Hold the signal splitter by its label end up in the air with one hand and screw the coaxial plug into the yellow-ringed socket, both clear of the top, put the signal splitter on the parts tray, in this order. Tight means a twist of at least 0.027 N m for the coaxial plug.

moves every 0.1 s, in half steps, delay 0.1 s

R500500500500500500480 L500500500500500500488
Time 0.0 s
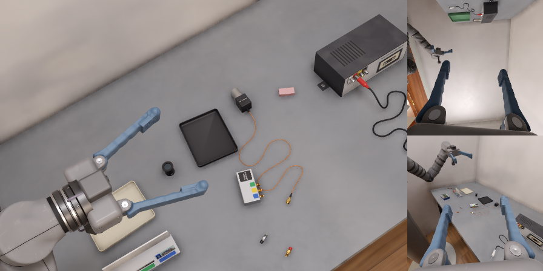C557 R583659336404519519514473595124e638715276 L469644335582517555449476583124e418696245

R500508509495502498500 L512510510491500500500
R502518526486502494460 L529526523477500498476
R498534550470506488460 L552550539461498497500
R491546573455512480460 L572570552447496497464
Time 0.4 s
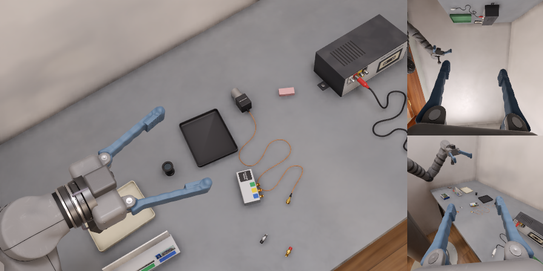C557 R583662339404522519514479597083e640714277 L473647338582521553449485585106e418695248

R480552590441518475500e550456574 L583582555439494499500e513486563
R467550601434524470476e548448599 L585590556435490503488e516484570
R450546602430530467500e538442619 L582592549436488507500
R433540595430534465475e527434632 L576590541442486509488
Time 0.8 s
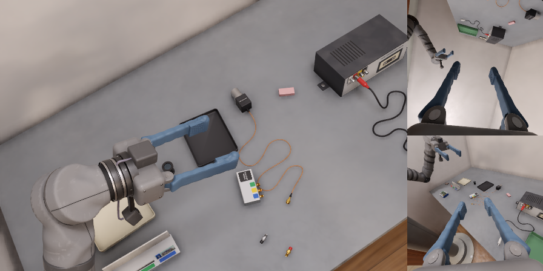C557 R578670354411542517523510597042e648706291 L486660347580539546446513583076e420693258

R418536578431540465500e509434636 L566588534447482510500
R404532558433544464500e490434639 L561586530451480513500
R395530536437548462500e471436637 L553586525453478514500
R391532518439552463500e452438635 L548584521457478517500
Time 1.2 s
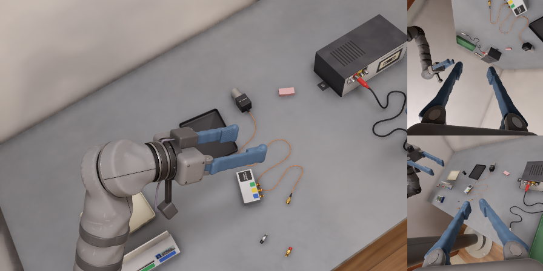C557 R564675365425565513547538580022e648696313 L497674352573556539437532571064e424691267

R393534499444556463500e441440625 L540584518460476518500
R397536481447558464500e441432616 L535582516462476519500
R407542465450562462500e446424607 L529584515466472521500
R419546453455564462500e447418597 L524584513467470523500
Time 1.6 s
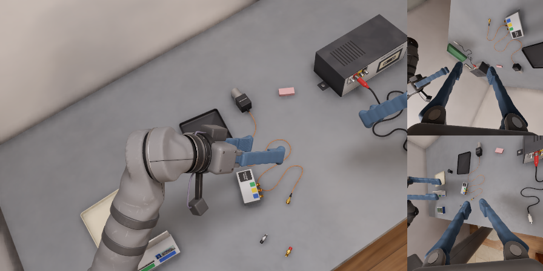C557 R547681363444582510576545547022e639685333 L503688355562571534425539554064e427689273

R437552444458566460500e447418586 L517586512470468526500e512482534
R451554437461566461500e444422577 L508588512473466527500e501468533
R459558444465568459500e434426570 L499590512476462528500e491458531
R463560460469570460500e423430567 L490592512479460530500e487450533
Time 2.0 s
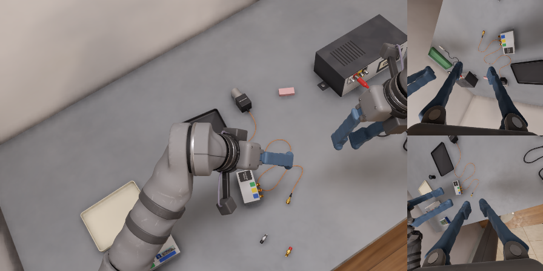C557 R538690354467594507594532507022e630672346 L505702357545584532412535533064e428685279

R460564482475570459500e412432561 L475594512483454533500e488446535
R457568499480570459500e406436553 L462598514487450537500e491444536
R461570508486560462500e413450541 L449592514493448539500e493442537
R469568509490546471500e431468527 L439580517499450538500e495442536
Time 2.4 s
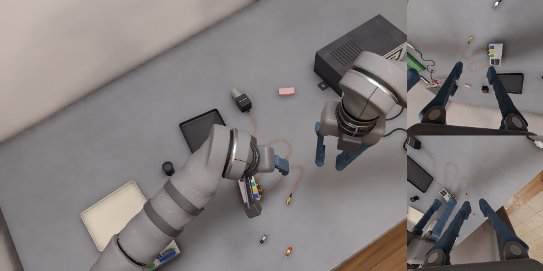C557 R531701352492600502594508467022e616662355 L500718359519593533402518505064e427677284

R479562508496530482500e458484514 L439564517502456532500e497448530
R487552504e481492507 L444550514506464526500e497452526
R493536504e496496502 L458534510505474520500e496460520
R498520501 L474518506
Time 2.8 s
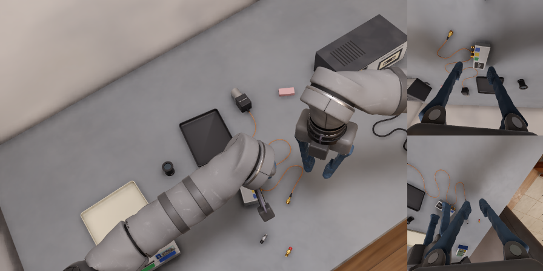C557 R528710353500600500589500455022e610660357 L491727361496593536401502484064e426669289

R500508500
hold
hold
hold
L501516506e502498504
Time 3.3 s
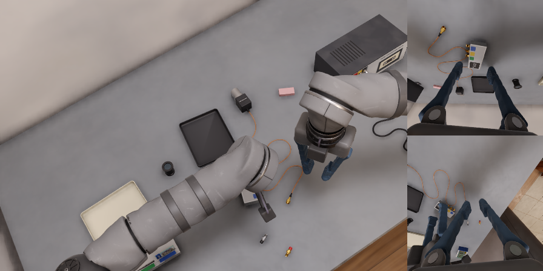C557 R528711353500600500589500455022e611660357 L490728362493593537402500481064e426667290

L502532513e506494508
L501542515e507490510
L499540516e505488511
L497532513e503486510
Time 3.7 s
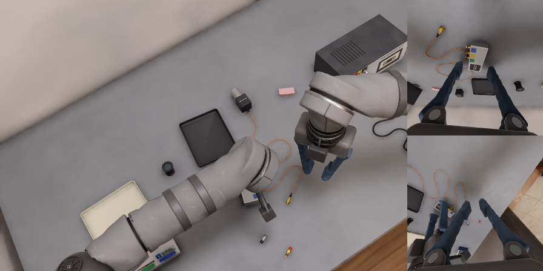C557 R528711353500600500589500455022e611660357 L490732363493593536402500481064e427666291

L498522510e502488508
L500512504e500492504
Le499496503
hold
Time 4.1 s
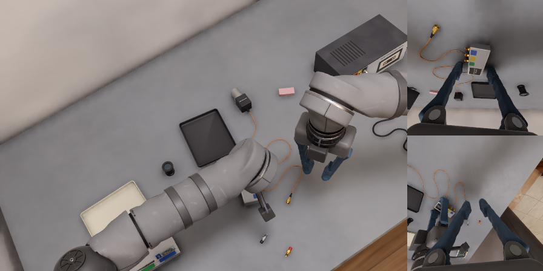C557 R528711353500600500589500455022e611660357 L490736365493593536402500481064e427665292

hold
L500500500500500500460
L500500500500500500460
L500500500500500500460
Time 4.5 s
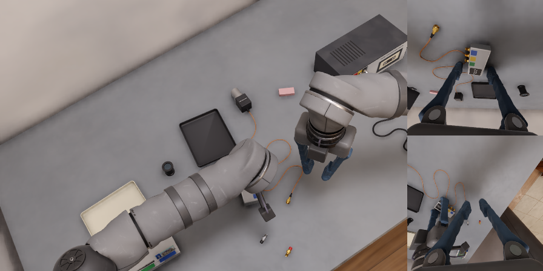C557 R528711353500600500589500455022e611660357 L490736365493593536402500481055e427665292

L500500500500500500465
hold
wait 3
R498498501 L500476500e495474507
R497494499e497486504 L498452501501498497500e487448511
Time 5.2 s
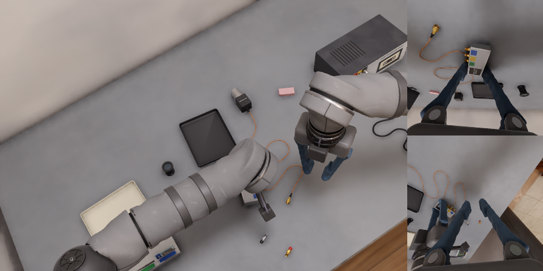C557 R528711353500600500589500455022e611660357 L490735365493593536402500481037e427664292

R493496499e494482505 L496426500501488488500e476428505
R489498496e490482507 L495418498502476477500e467440492
R485504496e485490505 L494424496499462462500e460472473
R482508495 L495436498499454452500
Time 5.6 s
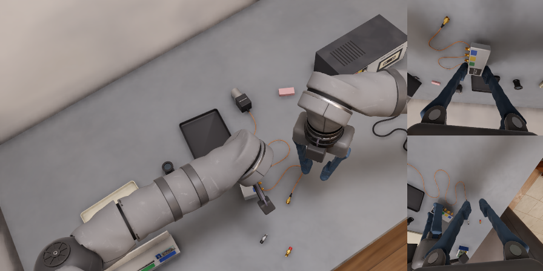C557 R527711353500600500589500455022e609658358 L489724365498593537405510471037e423655292

R482512495 L495448498496448446500
R482516495 L495458498495446445500
R482518495 L495464498492446444500
R482518495 L493470499489446445500
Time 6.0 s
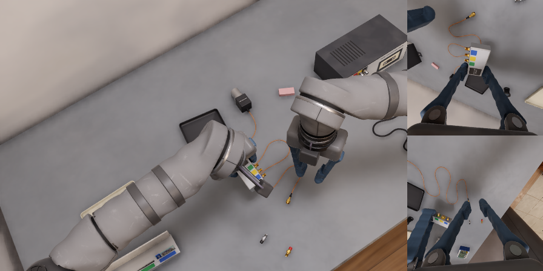C557 R524713352500600500589500455022e607659358 L488716364516592537424535445037e417660284

R482518495 L492474497484446445500
R480518496 L492476497482448444500
R480520496 L492480497480448445500
R482522495e482504500 L492480497477448444500
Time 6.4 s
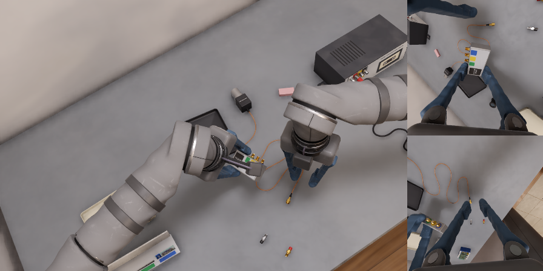C557 R521716352500600500589500455022e604661358 L487712364533588535456547423037e414667277

R482524495e485500501 L492482497474450446500
R482524495e485498501 L494482496471452445500
R482526495 L492484497467454447500
R482526495 L492484497465454446500
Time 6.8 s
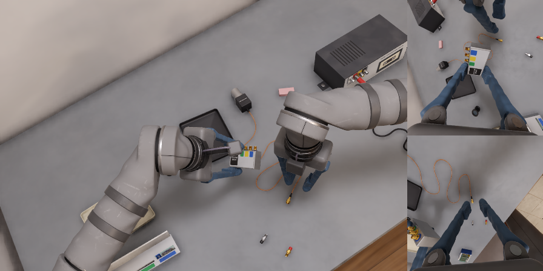C557 R518719351500600500589500455022e601661358 L486709363549581533493541409037e414674271

R484530495 L490482498463456447500
R482530495 L491482495461458448500
R485532496 L489480496461462452500
R486532498500500500500 L491480495464466458500
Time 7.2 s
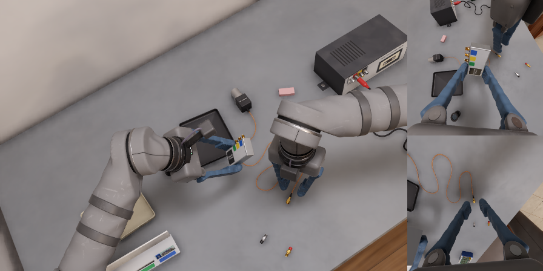C557 R515724350500600500589500455022e598663357 L485706363563572530525518405037e415679267

R487538497e489512496 L489474496471476468500
R490540498e490504498 L489472496480484478500
R494530496e494498501 L490476498
R497516499
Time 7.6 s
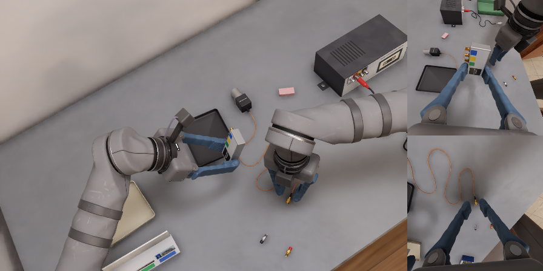C557 R514730350500600500589500455022e597665357 L483702362570566528537501407037e415681266

hold
hold
hold
R504514503500502500500
R506528504
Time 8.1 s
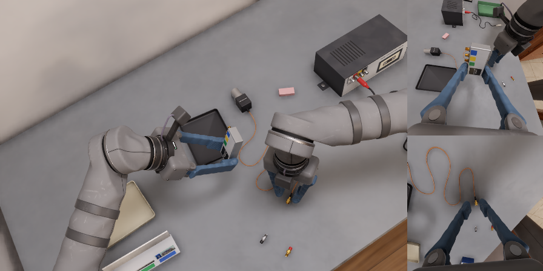C557 R514731350500600500589500455022e597665357 L483702362570565528537500407037e414680266

R506538504
R504538503
R501530502
R500522500
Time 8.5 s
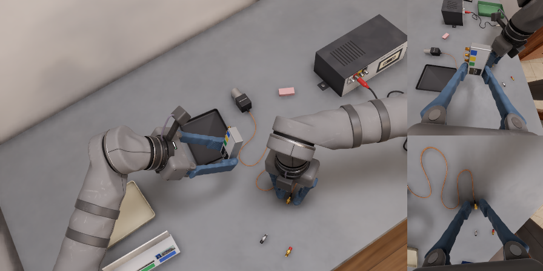C557 R514736351500600500589500454022e598668356 L483702362570565528537500407037e414680266

R500512500
hold
hold
R500506500500500500490
R500506500500500500490
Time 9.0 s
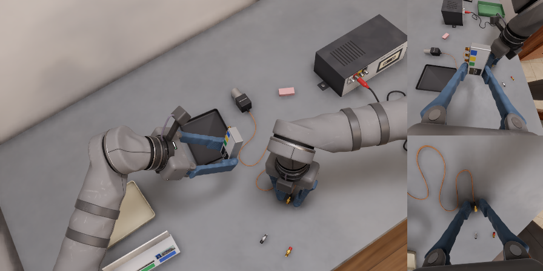C557 R514738351500600500589500454022e598668355 L483702362570565528537500407037e414680266

R500506500500500500490
R500506500500500500491
hold
hold
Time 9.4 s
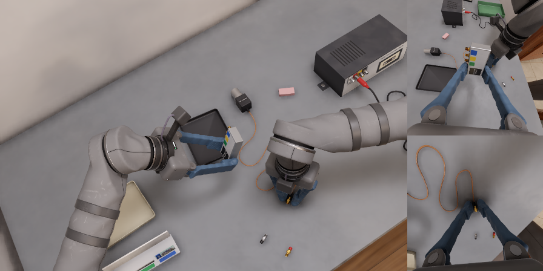C557 R514738351500600500589500455009e598668355 L483702362570565528537500407037e414680266

hold
hold
hold
R500504500500500500497
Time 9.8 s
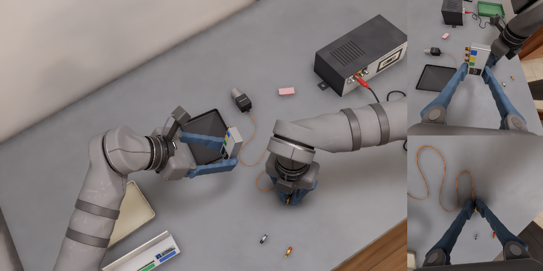C557 R514738351500600500589500455007e598668355 L483702362570565528537500407037e414680266

hold
hold
R500484500 L504500498
R499462503 L505502497
R495428509503498501500 L510502493
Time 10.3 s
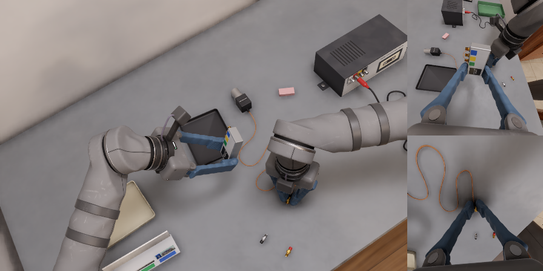C557 R514737350500600500589500455006e598667356 L483702362570565528537500407037e414680266

R491404518507492505500 L515504490
R483388528515480513500 L518504487
R477382540524468522500 L522506485
R470386548530458530500 L523506484
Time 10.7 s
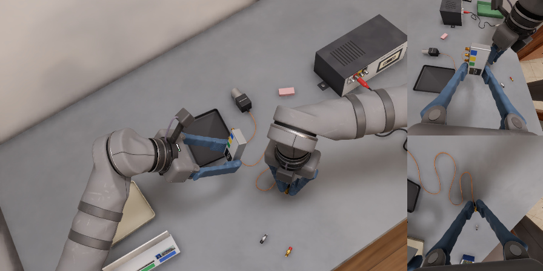C557 R513722354496600505591506460006e599658359 L485702361570565528537500407037e415682265

R467396552530450534500 L525506483
R466410553525446537500 L525506483
R464424549518444540500 L525504483
R465438542505446542500 L523504484
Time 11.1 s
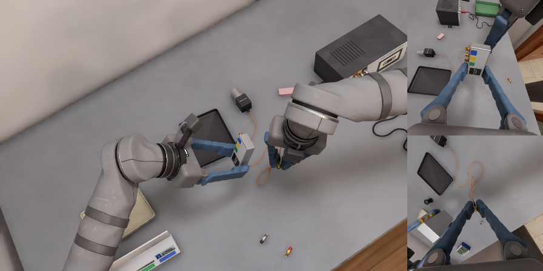C557 R507706362475595516595527488006e608653359 L489703358570565528537501407037e415683264

R466450535497450544500 L522504485
R468460527488452544500 L518506487
R472468520482456545500 L517504489
R474474515477458545500 L517504489
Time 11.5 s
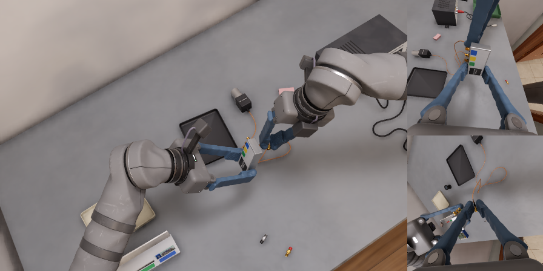C557 R502698367451587504586548514006e617658356 L492704356570566528537500407037e416685263

R476478510475460544500 L517504489
R477484503477464540500 L517504489
R478490495479470535500 L516504488
R481498485486480525500 L516504488
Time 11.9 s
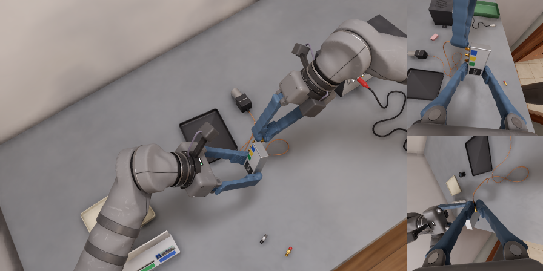C557 R498695368434573480569569523006e618665353 L495705354570565528537500407037e416686262

R486506476492488515500 L514504488
R490506480 L510502493
hold
R497502495
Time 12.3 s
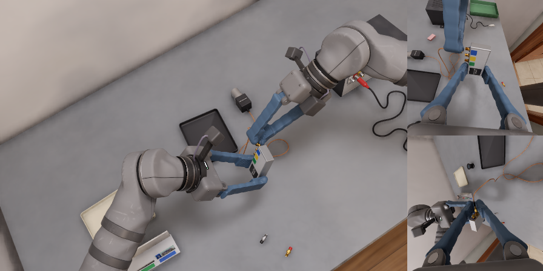C557 R496695365430566472561576524006e618668352 L497705352570565528537500407037e416686262

hold
hold
hold
R504500498
R505500496
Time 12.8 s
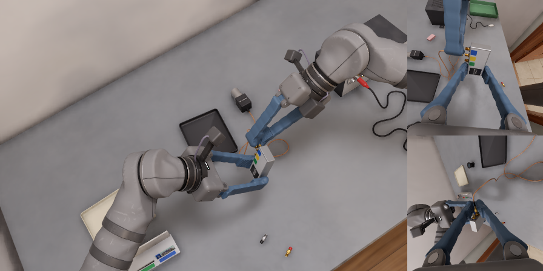C557 R496695365430565472561576524006e618669352 L497705352570565528537500407037e416686262

R505500493
R504500494
R503500492
R503500492
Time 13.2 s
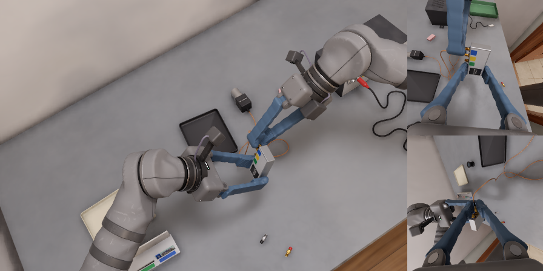C557 R496695364430566472561576524006e619669352 L497705352570565528537500407037e416686262

R503500492
R503500492500500500500
hold
hold
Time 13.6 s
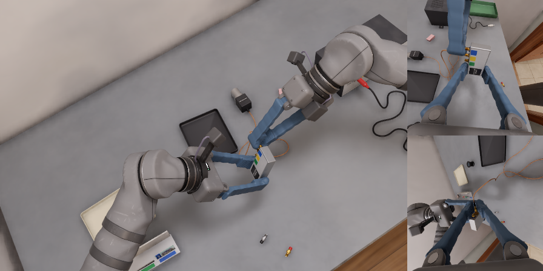C557 R497695364430566473561575524006e619669352 L498705352570565528537501407037e416686262

hold
R496502497
R496504500498500501500
hold
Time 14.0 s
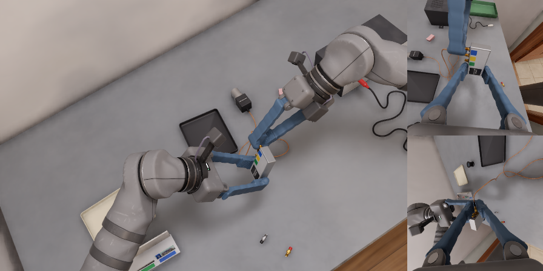C557 R497695364429566473561575524006e619669352 L497705352570565528537501407037e416686262

R496502500 L499498503
hold
R497498499
R500498500
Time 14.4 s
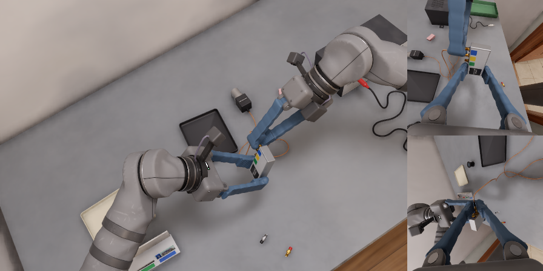C557 R496696364429565473561576524006e619669352 L497705352570566528537500407037e416686262

hold
R503498501
hold
R503500501
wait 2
R503502501
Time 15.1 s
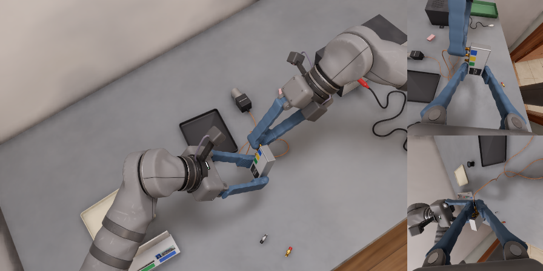C557 R497695364429565473561576524006e619669352 L497705352570566528537500407037e416686262

hold
R500502500
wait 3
R501500497
R503500496
R502500495
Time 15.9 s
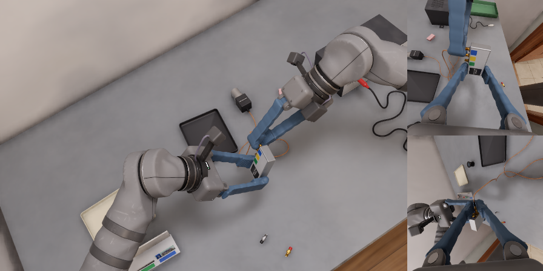C557 R497696363429565473561576524006e619669351 L497705352570566528537500407037e416686262

R503500496
hold
hold
hold
R499500498505500484500 L493496499493500517500
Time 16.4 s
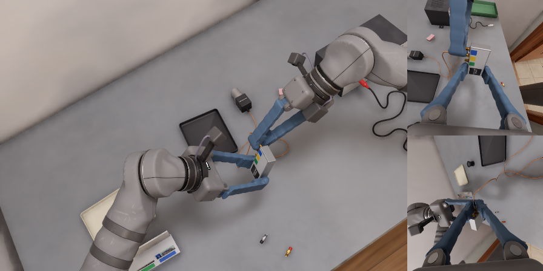C557 R497695363429565473561576524006e619669351 L498705352570566528537500407037e416686262

R498500501512500465500 L487494495485500534500
R498498501519500448500 L482488495478500551500
R498500501523500442500 L481488494477500558500
R500500500524500444500 L482486495476500556500
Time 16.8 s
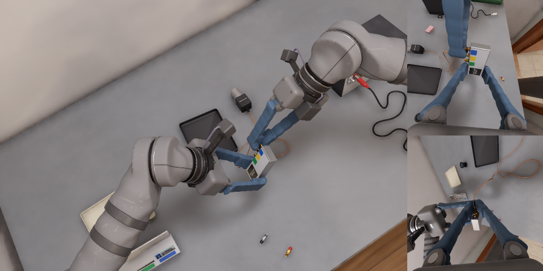C557 R497696363445581478575559529005e612659357 L495704351554582521537500407037e415676272

R500500500520500450500 L485486496480500550500
R500498500515500462500 L487488497485500538500
R499502498509500473512 L493490499491500527500
hold
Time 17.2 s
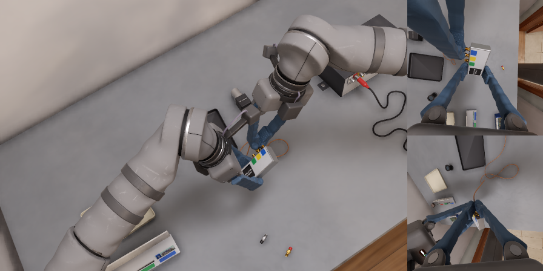C557 R497695364466593487587537534000e601647361 L493702350533594513537500407037e417663283

hold
L497496504
hold
hold
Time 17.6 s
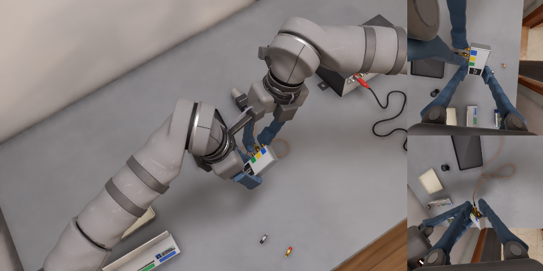C557 R497696363469594487588534534018e599646361 L493702351530594512537500407037e417661284

R500500500496498502500 L502500499501500497500
R496504497473490509500 L507506501507500483500
R495508494452482519500 L513510503515500466500
R493508495446482535500 L514514506520500450500
R493504495455488549500 L517514507523500442500
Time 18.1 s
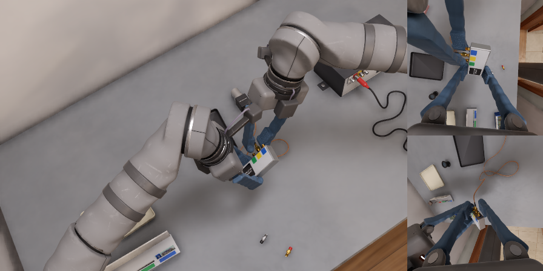C557 R496696363465589472584544533018e600651360 L494703351540590516537500407037e416669278

R497500499468496553500 L517512507521500443500
R498498501478500551500 L514510506520500450500
R498498501485500538500 L509506505515498463500
R500498500491500527500 L506504504512498474500
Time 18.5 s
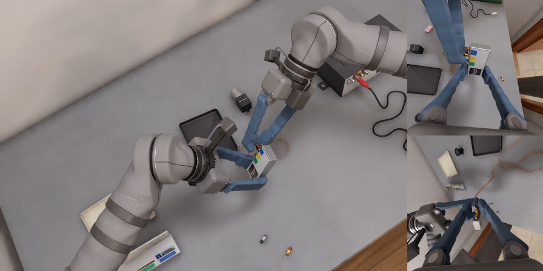C557 R496696362444570455567570526018e608664356 L497705352564572525536500407037e416683265

hold
hold
hold
hold
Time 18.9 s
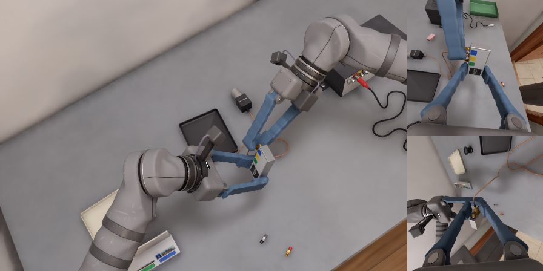C557 R496696362438564453560576524018e609666355 L497705352570566528537500407037e416686262

R500500500500502500489
hold
hold
R500500500500500500500
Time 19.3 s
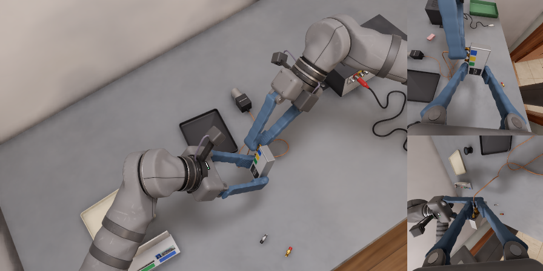C557 R496696362438563454561576523008e610666355 L497705352570566528537500407037e416686262

R500500500501500497500 L499500498499500503500
R500502500508498476500 L494496496491502522500
R500504500517498454497 L486492494481502547500
R501502502526498434504 L479486493474502566500
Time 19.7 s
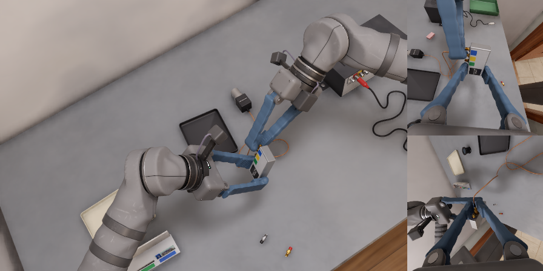C557 R496697362445570455567569526007e607662357 L496705352564573525537500407037e415682266

R503502501529500428500 L478482491473502571500
R503502501526502440500 L481482494476500561500
R501502502519502457511 L487486495484500544500
R501502502511502477500 L493492499490500525500
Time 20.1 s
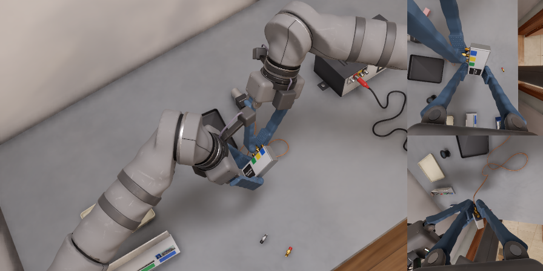C557 R496697362473590466586539534018e594647361 L493702351535593514537500407037e416664282

R501500502503502492500 L497498499497500508500
R500500500494500519500e530538494 L506504504508500480500
R497498499482500545500 L513512505517500454500
R497500499474500564500 L520516508526500434500
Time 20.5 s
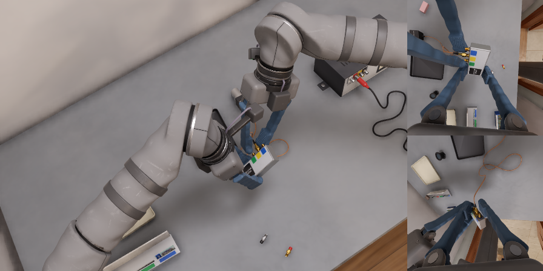C557 R496697362469588465584543533018e596649361 L494703351539591515537500407037e416666280

R497496499473500571500 L521516507530500430500
R498496501476502561500 L517512507525498441500
R500496500484502544489 L510508506519498457500
R500498500490502525500 L504504505510498475500
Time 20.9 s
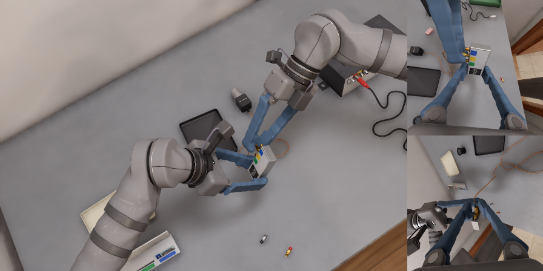C557 R496696362442568455565572525018e608665356 L497705352567570526537500407037e416683264

R500500500495500513500
L501500502
hold
R500500500500500500497
